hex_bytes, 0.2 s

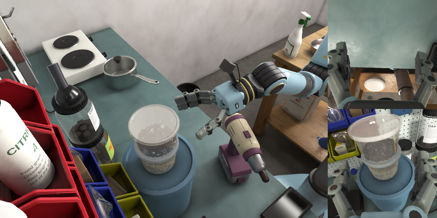R 26 436 382, -91 22 -34, -33 11 94, 104. L 363 621 13, 0 100 0, -54 0 84, 104. Camera 789, -5 72 69, 100 6 0

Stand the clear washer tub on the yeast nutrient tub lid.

7E09336677C68027F5013800800800800800800000
